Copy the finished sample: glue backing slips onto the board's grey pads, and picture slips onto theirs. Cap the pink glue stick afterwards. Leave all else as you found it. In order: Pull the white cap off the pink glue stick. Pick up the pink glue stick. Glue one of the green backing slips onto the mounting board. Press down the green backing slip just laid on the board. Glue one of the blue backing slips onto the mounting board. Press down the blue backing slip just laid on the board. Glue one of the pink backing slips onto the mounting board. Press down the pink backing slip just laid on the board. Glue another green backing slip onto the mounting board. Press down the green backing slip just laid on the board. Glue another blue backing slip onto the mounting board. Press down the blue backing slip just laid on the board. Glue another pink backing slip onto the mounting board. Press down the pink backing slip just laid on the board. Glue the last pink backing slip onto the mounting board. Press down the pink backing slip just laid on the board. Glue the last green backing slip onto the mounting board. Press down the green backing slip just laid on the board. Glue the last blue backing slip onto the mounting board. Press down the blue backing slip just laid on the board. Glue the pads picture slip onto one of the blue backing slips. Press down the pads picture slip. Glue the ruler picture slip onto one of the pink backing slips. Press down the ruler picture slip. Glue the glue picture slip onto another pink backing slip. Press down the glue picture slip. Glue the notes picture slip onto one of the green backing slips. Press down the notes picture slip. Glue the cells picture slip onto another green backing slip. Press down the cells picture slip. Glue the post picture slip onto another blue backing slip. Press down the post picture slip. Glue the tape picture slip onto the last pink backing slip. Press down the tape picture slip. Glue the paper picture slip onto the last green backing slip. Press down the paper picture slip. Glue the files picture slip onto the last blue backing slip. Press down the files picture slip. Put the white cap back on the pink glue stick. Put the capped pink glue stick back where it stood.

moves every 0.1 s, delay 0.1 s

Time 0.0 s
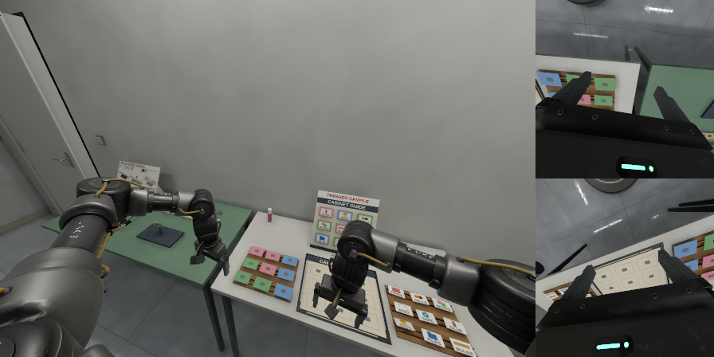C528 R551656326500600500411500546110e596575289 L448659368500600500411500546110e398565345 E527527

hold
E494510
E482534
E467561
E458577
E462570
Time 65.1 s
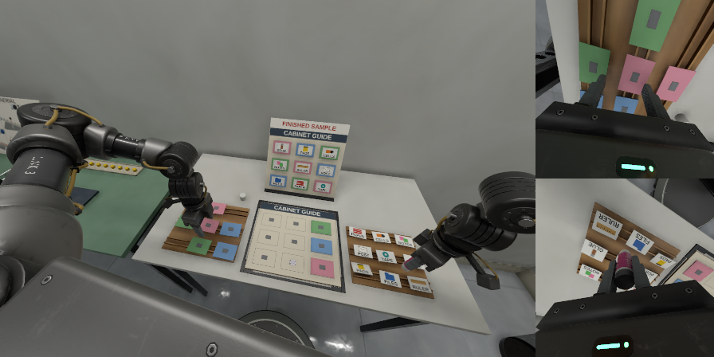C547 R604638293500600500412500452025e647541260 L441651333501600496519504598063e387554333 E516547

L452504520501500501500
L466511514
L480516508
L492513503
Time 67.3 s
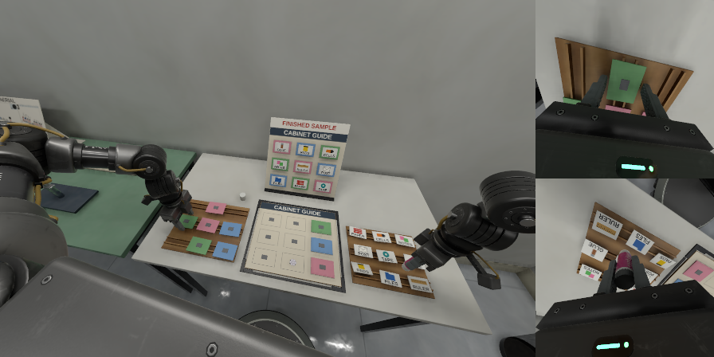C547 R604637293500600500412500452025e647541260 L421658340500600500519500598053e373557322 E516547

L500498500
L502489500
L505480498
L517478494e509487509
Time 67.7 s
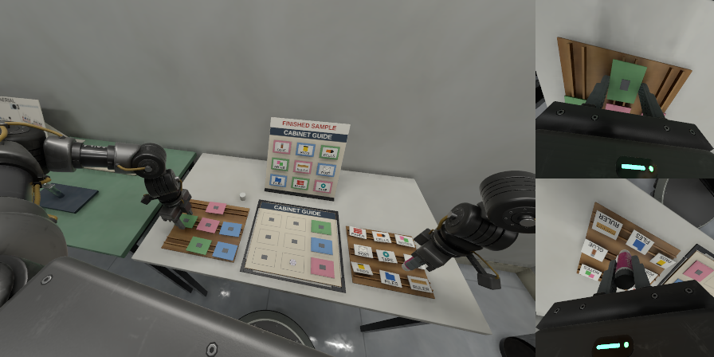C547 R604637293500600500412500452025e647541260 L422656340500600500519500598051e373557322 E516547

L530484488
L544491484
L552497481
L556500480
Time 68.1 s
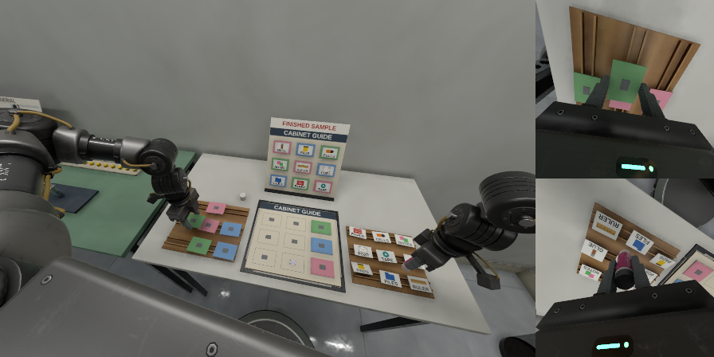C547 R604638293500600500412500452025e647541260 L434650336500600500519500598051e378554327 E516547

L556500479
L556500479e562502532
L555500478500500500500
L556500479
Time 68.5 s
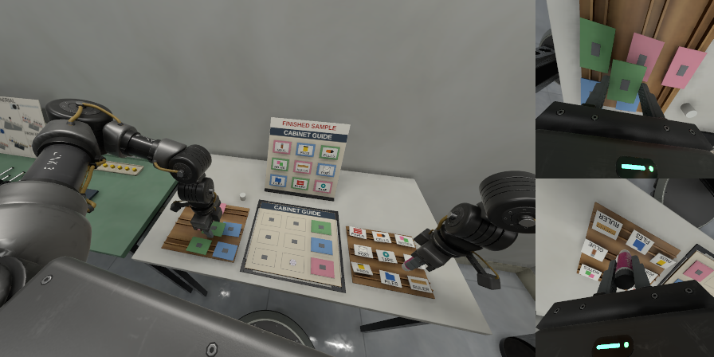C547 R604637293500600500412500452025e647541260 L455650328500600500519500598051e399555340 E516547

L556500479
L556500479
L555500479
L555500479e571498504
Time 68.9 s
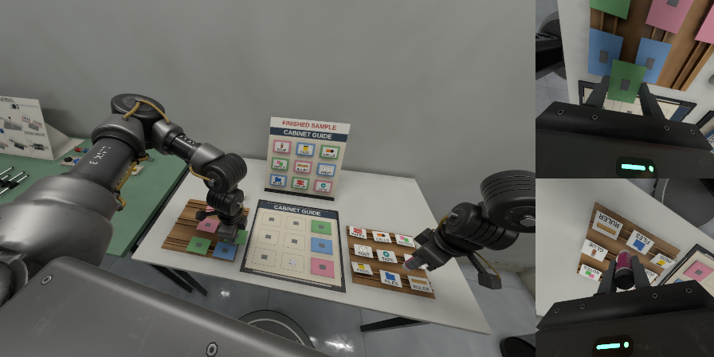C547 R604637293500600500412500452025e647541260 L475650320499600500519500598051e425556347 E516547

L556500479e574489499
L556499479e573487495
L555500479
L555499479
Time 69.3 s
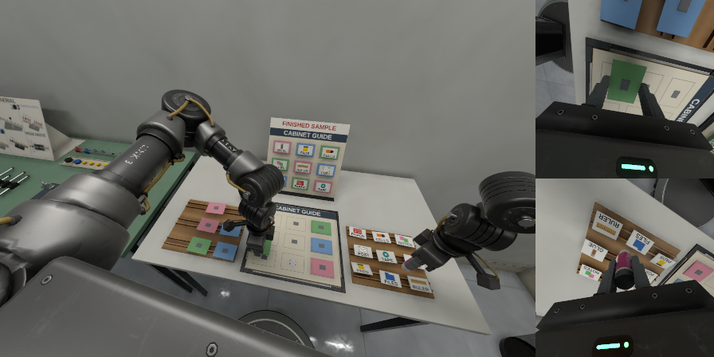C547 R604638293500600500412500452025e646541260 L496651312499600500519500598051e452554347 E516547

L554501479
L549505481
L542510484
L528516490
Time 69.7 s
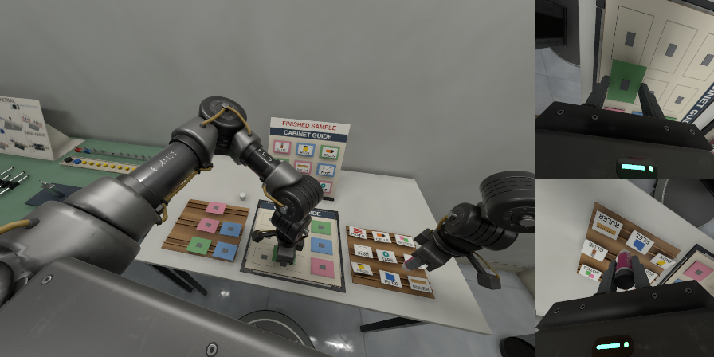C547 R604637293500600500412500452025e647541260 L515652304499600500519500598051e474556342 E516547

L514519495e515513492
L504514499e505508497
L500506500
hold
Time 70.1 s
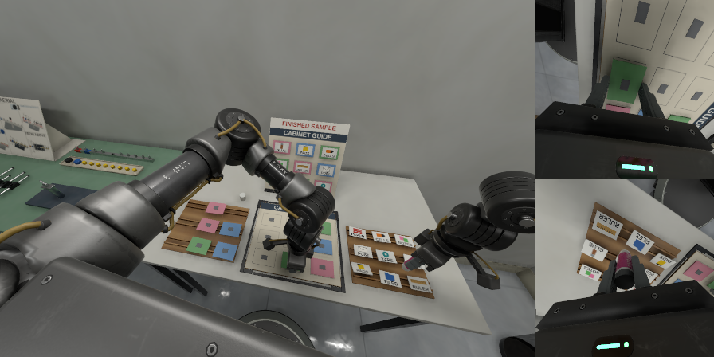C547 R604638293500600500412500452025e647541260 L521658302500600500519500598051e481561338 E516547

hold
hold
L500505500
L500509500
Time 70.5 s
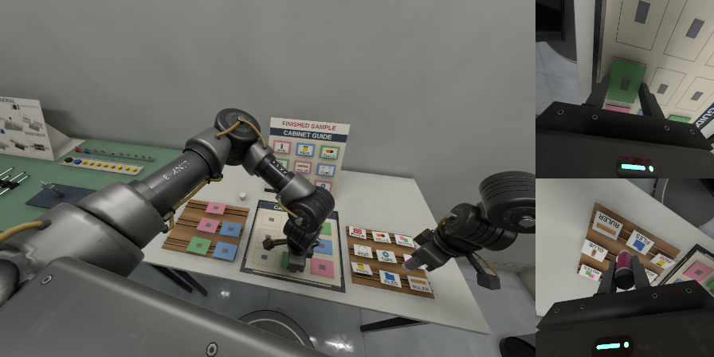C547 R604638293500600500412500452025e647541260 L521658302500600500519500598051e481561338 E516547

hold
L499503499500500500512
L499501500
hold
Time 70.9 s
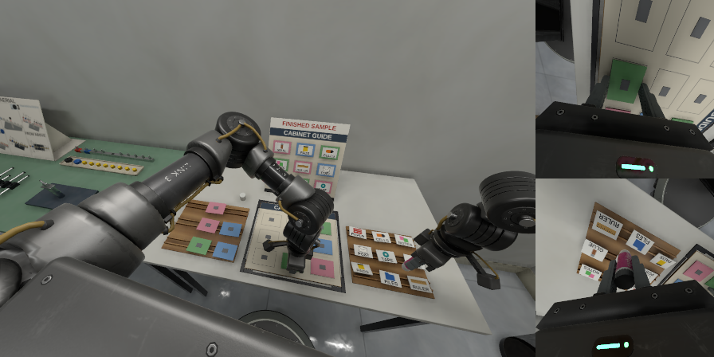C547 R604638293500600500412500452025e647541260 L521660302500600500519500598052e481563338 E516547

hold
L500499500
L500493498
L500487493498500499500
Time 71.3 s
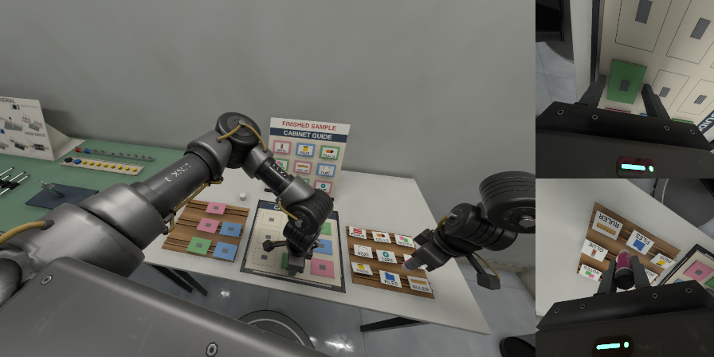C547 R604638293500600500412500452025e647541260 L521660302500600500519500598063e481563338 E516547

L499486482493500498500
L498490473489500497500
L498497476490500498500
L499502484494500499500
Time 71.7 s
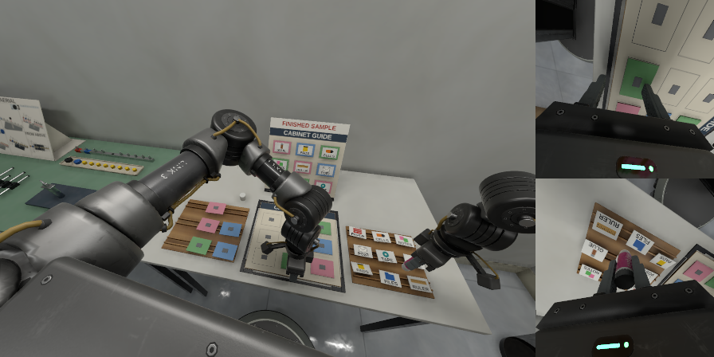C547 R604638293500600500412500452025e647541260 L521656295502600491519508598063e479562339 E516547

L500509493
L500513497
L500511500
hold
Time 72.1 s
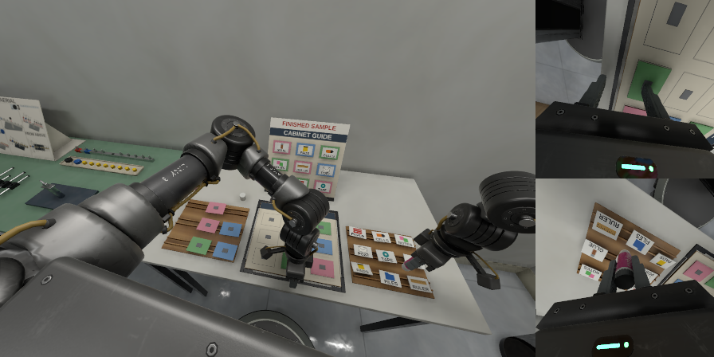C547 R604638293500600500412500452025e647541260 L521658293503599488519511598063e478565339 E516547

hold
hold
R489500505 L499495500
R477500509 L498484501
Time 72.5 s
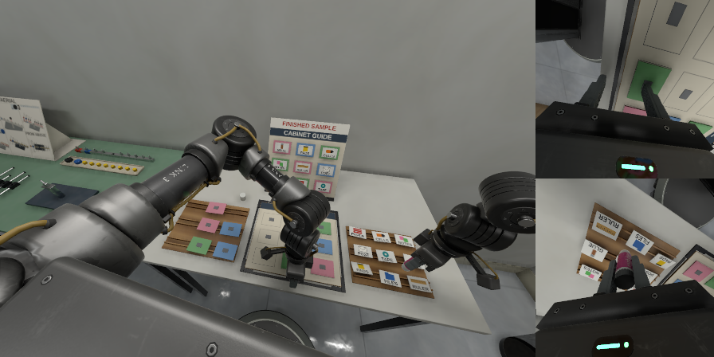C547 R604638293500600500412500452025e647541260 L521658293503599490519510598063e479565339 E516547

R461501514 L493473505
R451500517e468497546 L484470511499499500500e482472511
R444500518e459497551 L470478520500498500500
R443501519 L459489528501498501500
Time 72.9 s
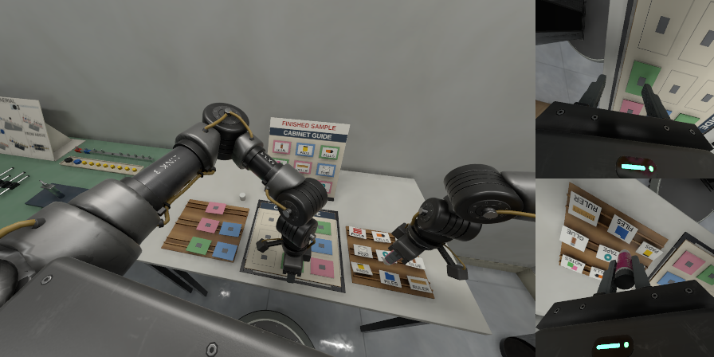C547 R589638299500600500412500452025e639541272 L517649295503599488518511598063e475559341 E516547

R442502520 L451496533502497501500
R441501520500501500500 L449498534502497501500
R442501519 L449498534502497501500
R442501518500500500500e448501535 L450498533502497501500
